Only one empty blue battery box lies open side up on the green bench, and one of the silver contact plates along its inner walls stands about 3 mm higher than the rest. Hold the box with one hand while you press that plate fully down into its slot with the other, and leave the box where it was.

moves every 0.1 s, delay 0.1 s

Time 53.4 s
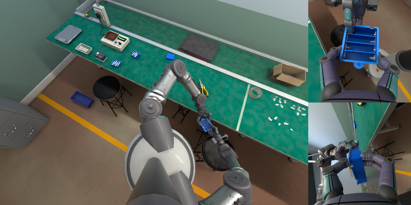C569 R585678276467521592497597477006t500490583i508507584m492508585e574627211 L576676283533567433411500455052t500532596i508469597m492469597e523614333

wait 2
Rt500505497i500495497m500495497
Rt500500499i500499500m500499500
Rt500499500i500501500m500501500
hold
Rt500499500i500501500m500501500
Rt500499500i500501500m500501500
Rt500495500i500505499m500505499
Rt500490500i500511499m500510499
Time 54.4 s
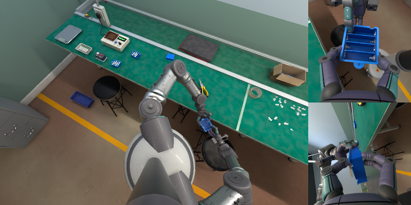C569 R585678276467521592497597477012t500487583i508509585m492511585e574627211 L576676283534567434411500455052t500532596i508469597m492469597e523614333

Rt500485500i500513500m500511500
Rt500488500i500510500
Rt500496501
Rt500502501i500502500m500502500
hold
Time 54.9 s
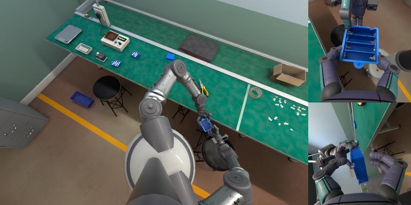C569 R585678276467521592497597477036t500474584i508521585m492521585e574627211 L576676283533567434411500455052t500532596i508469597m492469597e523614333

hold
hold
hold
R504499489t500497500i500503500m500503500
R508499477t500494500i500506501m500506500
R512499466t500491503i500510504m500510503
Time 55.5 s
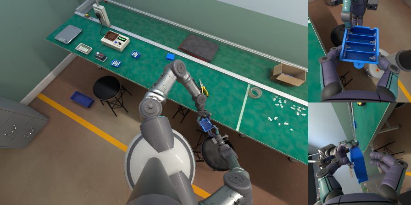C569 R585678274467521592497597477034t500477584i508522585m492522585e574626210 L576676283533567434411500455052t500532596i508469597m492469597e523614333

R514499461t500489506i500511506m500510505e506494481 L499500501
R513499465t500488509i500510508m500512509 L497501509500497500500
R509499474499500501500t500489509i500510509m500510509 L495503518500493500500
R504500486t500489507i500511507m500511507 L491506528501489500500
R501500495500500500500t500489503i500512503m500511503 L489508535501486500500
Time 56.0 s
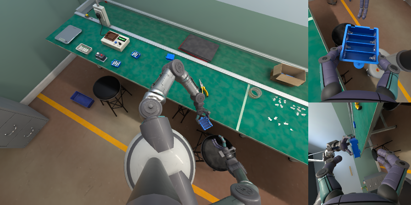C569 R591678258467521592496597476065t500461593i508537593m492538593e577624201 L575677287537567435413500451052t500532596i508469597m492469597e520614334

L487509541501484500500
Ri500505500 L487510544501483500500
L487510544501483500500
L487510542501483500500
L488509539501484500500
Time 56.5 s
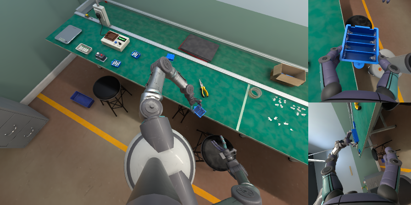C569 R592678256467521592496597476083t500450596i508550596m492549596e577624200 L568683310555568451433501426052t500532596i508469597m492469597e503617339

L489508535500486500500
L490510531500488500500
L492513526501489500500
L494517518501492500500
L496520511500495500500
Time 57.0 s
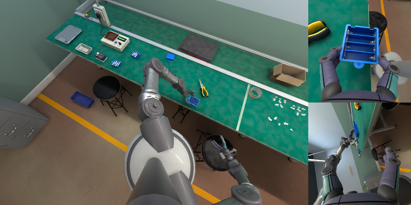C569 R592678256467521592496597476083t500450596i508550597m492549596e577624200 L564688326564568465450502413052t500532596i508469597m492469597e497619339

L498519505
L500516501
L500513500
L500509499
L500505499
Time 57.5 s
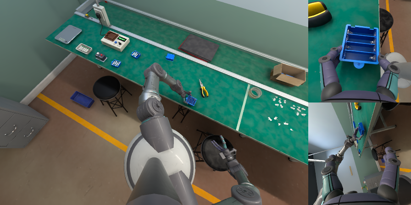C569 R592678256467521592496597476083t500450596i508550597m492549596e577624200 L563698329565568468454502411052t500532596i508469597m492469597e498627337

hold
hold
L500499500
hold
hold
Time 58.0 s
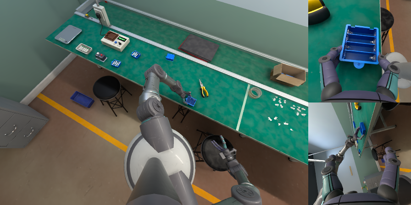C569 R592678256467521592496597476083t500450596i508550597m492549596e577624200 L563699329565568468454502411052t500532596i508469597m492469597e499627337

Lt500488499i500511499m500511499
Lt500499500i500500501m500500501
Lt500501500i500499500m500499500
hold
Lt500501500i500500499m500500499
Lm500499500
Lt500504500i500496500m500495500
Lt500508500i500491500m500492500
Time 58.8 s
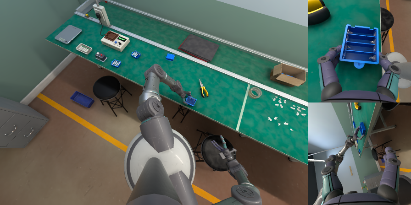C569 R592678256467521592496597476083t500450596i508550597m492549596e577624200 L563698329565568468454502411058t500535595i508466596m492466596e499627337

Lt500510500i500490500m500491500
Lt500507500i500493500
Lt500503500i500497500
hold
hold
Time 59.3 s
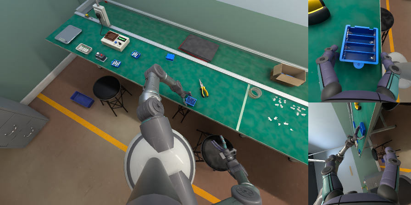C569 R592678256467521592496597476083t500450596i508550597m492549596e577624200 L563698329565568468454502411076t500544596i508457597m492457597e499627337

hold
L499497501
L497491502
L493483503
L490476504
L487472506
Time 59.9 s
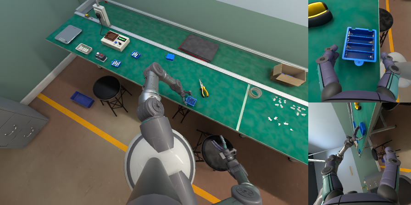C569 R592678256467521592496597476083t500450596i508550597m492549596e577624200 L561693330566568468454502411076t500544596i508457597m492457597e495622339

L484470508
L482471508
L483475507
L487480506
L490485505
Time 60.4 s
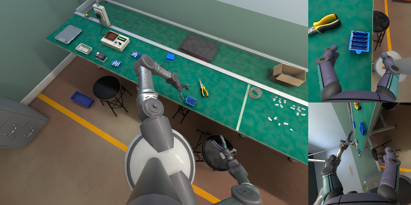C569 R592678256467521592496597476083t500450596i508550597m492549596e577624200 L553680334566568468454502411076t500544596i508457597m492457597e485613340

L493491503
L497496501
hold
hold
hold
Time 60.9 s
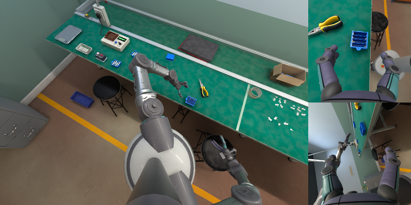C569 R592678256467521592496597476083t500450596i508550597m492549596e577624200 L550676335565568468454502411076t500544596i508457597m492457597e481611339

hold
hold
hold
hold
hold
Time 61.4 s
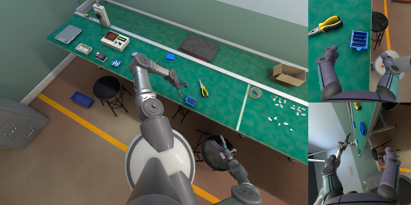C569 R592678256467521592496597476083t500450596i508550597m492549596e577624200 L550676335565568468454502411076t500544596i508457597m492457597e481611339

hold
hold
hold
hold
hold
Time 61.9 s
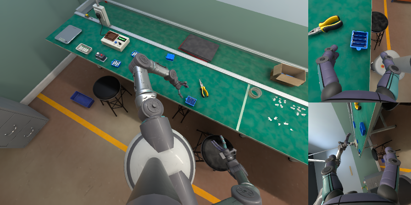C569 R592678256467521592496597476083t500450596i508550597m492549596e577624200 L550676335565568468454502411076t500544596i508457597m492457597e481611339

done
